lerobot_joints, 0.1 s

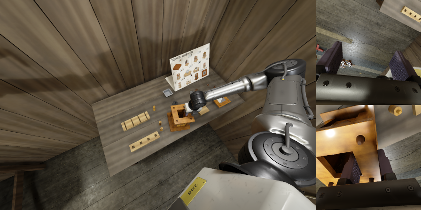R joints 67 82 -111 128 57 -59 88, 287 -390 978, 0 0 -100, -53 -85 0, 36. L joints 160 68 -127 114 124 -108 44, 352 380 1467, 0 0 -100, 0 -100 0, 94. Torso joints 516. Base. Head -40 63. Camera 208 -41 1645, 35 -29 -89, -65 -76 0
{"right_j1.pos": 67.3, "right_j2.pos": 81.6, "right_j3.pos": -111.0, "right_j4.pos": 127.8, "right_j5.pos": 57.2, "right_j6.pos": -59.4, "right_j7.pos": 87.7, "right_grip.pos": 39, "left_j1.pos": 160.2, "left_j2.pos": 67.7, "left_j3.pos": -126.6, "left_j4.pos": 114.1, "left_j5.pos": 123.8, "left_j6.pos": -107.9, "left_j7.pos": 43.6, "left_grip.pos": 100, "t1.pos": 515.9, "forward.pos": 0.0, "left.pos": 0.0, "turn_left.pos": 0.0, "pan.pos": -40.2, "tilt.pos": 62.9}

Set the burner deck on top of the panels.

{"right_j1.pos": 66.8, "right_j2.pos": 81.3, "right_j3.pos": -111.1, "right_j4.pos": 127.3, "right_j5.pos": 56.7, "right_j6.pos": -58.7, "right_j7.pos": 88.0, "right_grip.pos": 28, "left_j1.pos": 160.2, "left_j2.pos": 67.7, "left_j3.pos": -126.6, "left_j4.pos": 114.2, "left_j5.pos": 123.8, "left_j6.pos": -107.9, "left_j7.pos": 43.6, "left_grip.pos": 100, "t1.pos": 515.9, "forward.pos": 0.0, "left.pos": 0.1, "turn_left.pos": 0.0, "pan.pos": -40.1, "tilt.pos": 62.9}
